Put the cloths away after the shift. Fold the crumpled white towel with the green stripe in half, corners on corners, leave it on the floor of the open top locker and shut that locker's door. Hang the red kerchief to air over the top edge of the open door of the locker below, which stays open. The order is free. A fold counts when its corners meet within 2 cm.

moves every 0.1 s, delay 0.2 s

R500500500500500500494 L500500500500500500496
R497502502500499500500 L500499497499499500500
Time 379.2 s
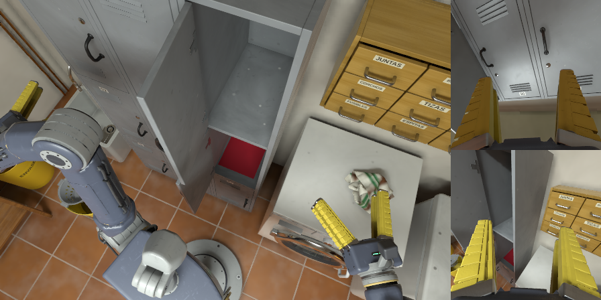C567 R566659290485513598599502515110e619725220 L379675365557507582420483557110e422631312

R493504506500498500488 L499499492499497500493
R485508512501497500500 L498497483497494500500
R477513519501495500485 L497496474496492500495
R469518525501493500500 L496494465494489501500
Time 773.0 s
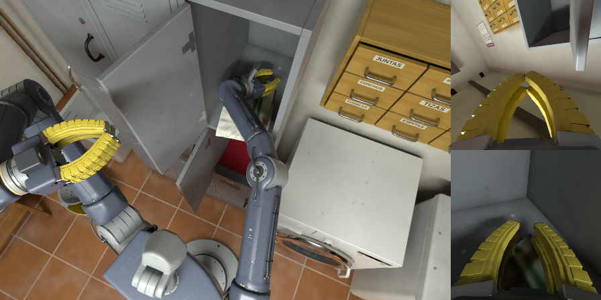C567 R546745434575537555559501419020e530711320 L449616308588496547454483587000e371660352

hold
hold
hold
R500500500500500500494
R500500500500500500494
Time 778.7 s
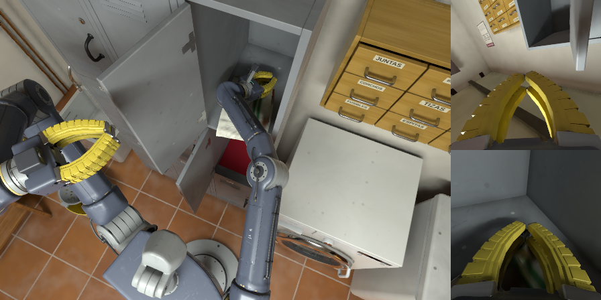C567 R545745433575536555559501419003e530710320 L449616308588496547454483587000e371660352

hold
R500503500
hold
hold
hold
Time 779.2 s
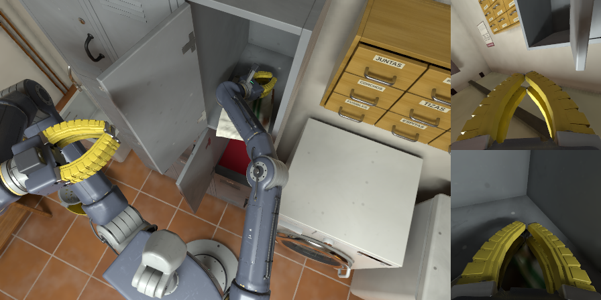C567 R545746433575536555559501419003e530710320 L449616308588496547454483587000e371660352

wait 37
R499501500
R499499500501499500500
R498497500
R498494499501498499500
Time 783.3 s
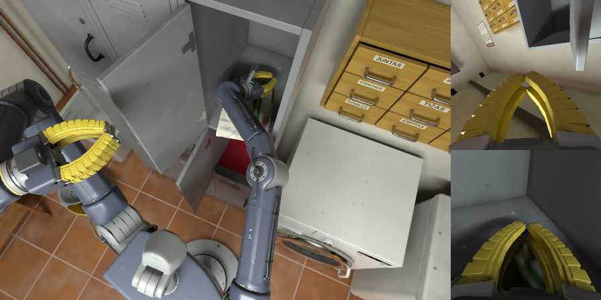C567 R544745433575536556560501420003e531710320 L449616308588496547454483587000e371660352

R498492499501498499500
R498491498501498499500
R497491498501498499495
R496491498501498499500
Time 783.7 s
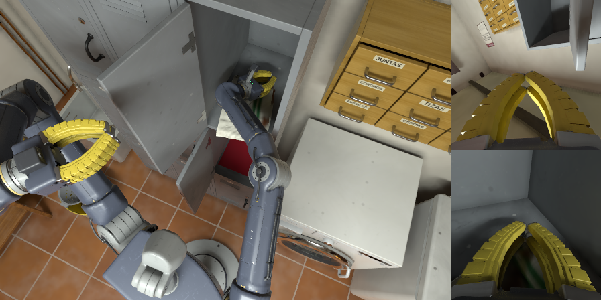C567 R544742432574534558562502421003e532707319 L449616308588496547454483587000e371660352

R497492498
hold
hold
hold
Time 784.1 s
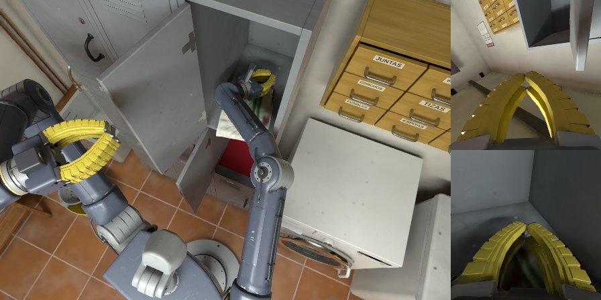C567 R542739431573533560563502422000e533704318 L449616308588496547454483587000e371660352

R499499500500500500517
R499499499500500500534
R498498499500499500500
R498497499500499500540
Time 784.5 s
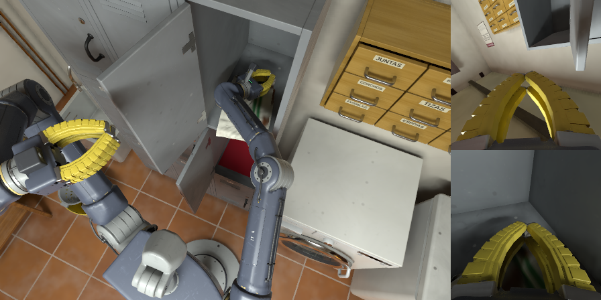C567 R542739431573533560563502422000e533704318 L449616308588496547454483587000e371660352

R498496499500499500540
R497495498500499500540
R497495498500499500540
R496495498500499501540
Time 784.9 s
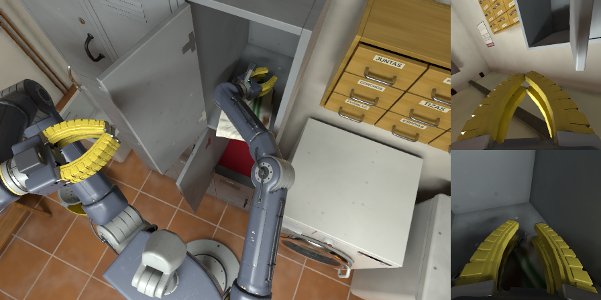C567 R541738431572533561564502423042e533702317 L449616308588496547454483587000e371660352

R496495498499499501530
R497495498
R497496498500499500500
R497497499500499500500
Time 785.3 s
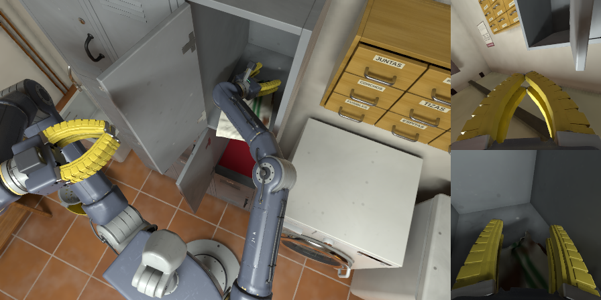C567 R540735430571534562565502424086e534700316 L449616308588496547454483587000e371660352

hold
R499498500
R499499500
hold
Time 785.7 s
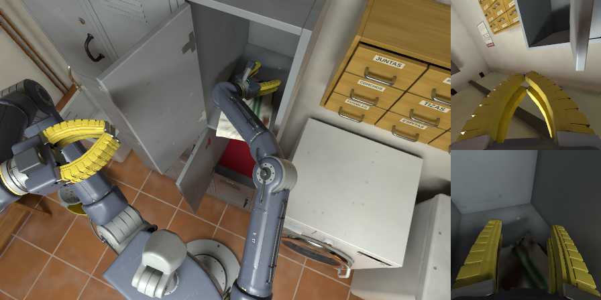C567 R539735430570534562566502425086e534700316 L449616308588496547454483587000e371660352

hold
R501501500500500500491
R502501501500500500483
R504502502500501500500
R505503503500502500475
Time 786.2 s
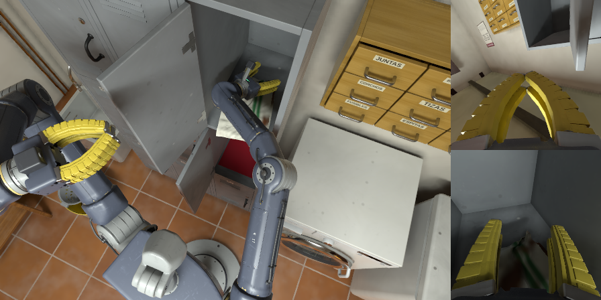C567 R539735430570534562566502425086e534700316 L449616308588496547454483587000e371660352

R505505504500502500500
R506505504500502500481
R507505504500502500500
R507504504500503500500
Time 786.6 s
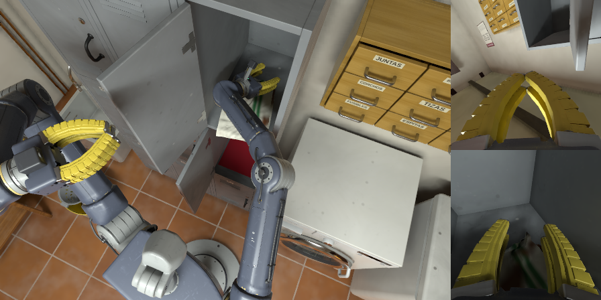C567 R541736431572534560564502423057e533702317 L449616308588496547454483587000e371660352

R506505504
R505506503500502500500
R504507502500502500500
R503507502
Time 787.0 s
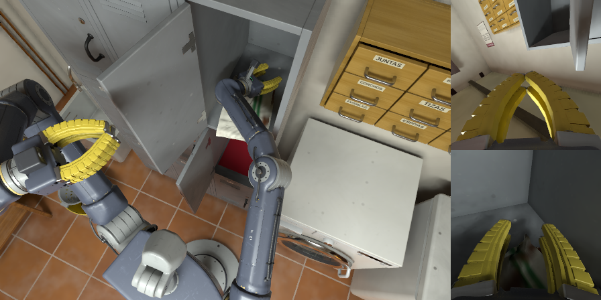C567 R544738433574535558561502421057e531706319 L449616308588496547454483587000e371660352

R502507502500501500500
R503508501
R502508501500501501500
R502508501499501501500
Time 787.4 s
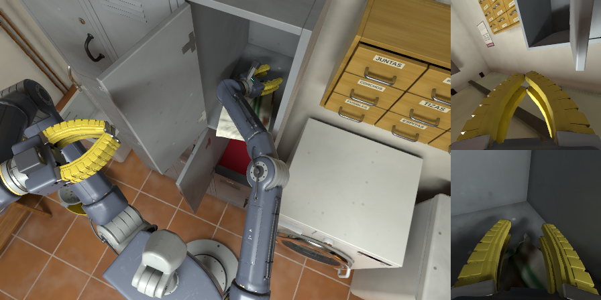C567 R545741433575535556560502420057e530708320 L449616308588496547454483587000e371660352

R501507501499501500500
R501506501500501500500
R501504501
R501503500
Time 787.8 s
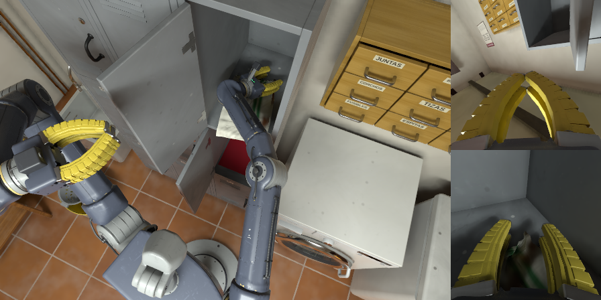C567 R546745434576536555558502419057e529711321 L449616308588496547454483587000e371660352

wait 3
R500500500500500500488
R499500500
hold
hold
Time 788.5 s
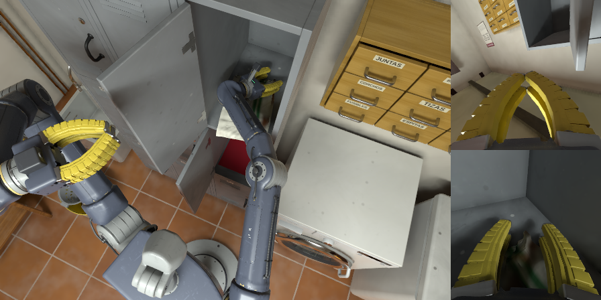C567 R546745434576536555558502419057e529711321 L449616308588496547454483587000e371660352

hold
hold
R500500500500500500489
R499501500
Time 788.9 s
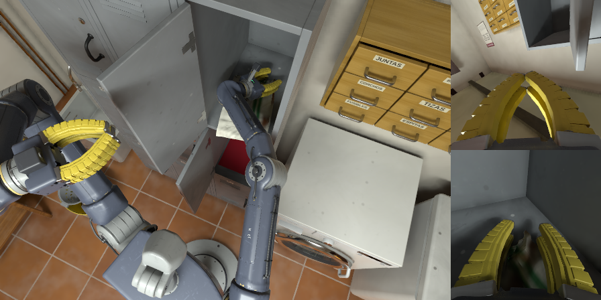C567 R546745434576536555558502419046e529711321 L449616308588496547454483587000e371660352

R499501499500500500488
R498501499
hold
hold
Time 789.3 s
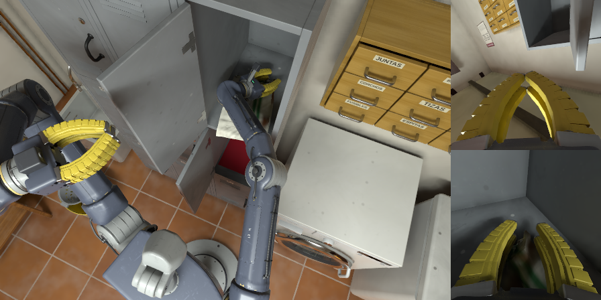C567 R546745434576535555558502419030e529711321 L449616308588496547454483587000e371660352

R499501500500501500490
hold
R499502500500500501500
hold
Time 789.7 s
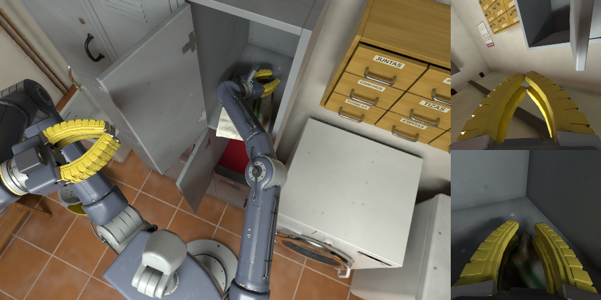C567 R546745433576535554558501418023e529711321 L449616308588496547454483587000e371660352

R500501500500500501490
R499501500500500500500
hold
hold
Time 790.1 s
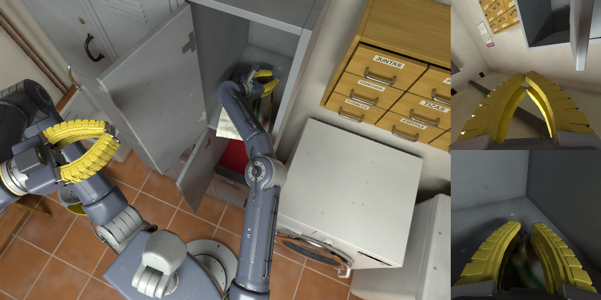C567 R546745433576536554558501418015e529711321 L449616308588496547454483587000e371660352

R499501500500500501492
hold
R500501501
hold
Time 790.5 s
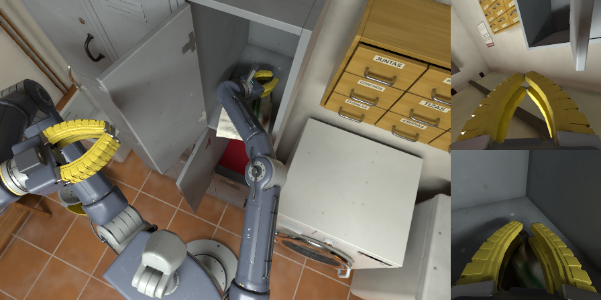C567 R545746433576536554558501419008e529711321 L449616308588496547454483587000e371660352

hold
hold
hold
hold
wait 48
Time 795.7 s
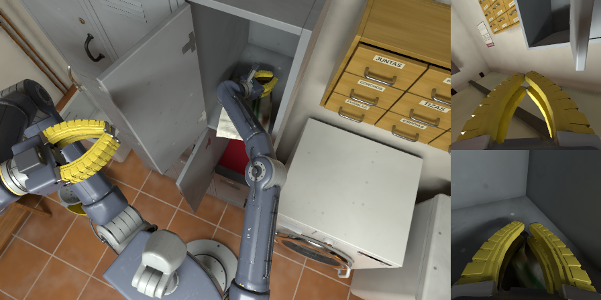C567 R545746433576536554558501419007e529711321 L449616308588496547454483587000e371660352

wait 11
R499500500
R499499500501499500500
R499497500
R499494500501499499500
R498492499500498499500
R498492498500497499500
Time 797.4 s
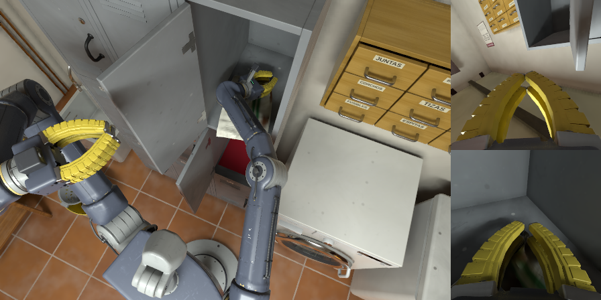C567 R545745433575536555559502419007e530710320 L449616308588496547454483587000e371660352

R498491498501498500493
R497492498501498500500
R497495499
hold
